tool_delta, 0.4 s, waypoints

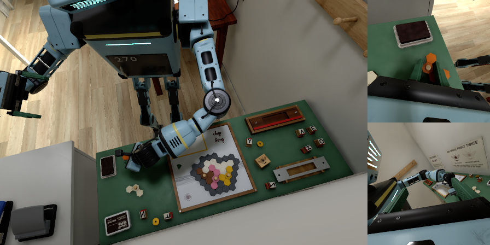R -475 466 335, 98 7 -17, -19 38 -91, 110. L -294 824 240, -61 77 17, 26 -1 96, 29. Base. Camera 847, -5 89 45, 100 6 0

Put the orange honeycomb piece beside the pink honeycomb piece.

R500500500 L500500500500500501480
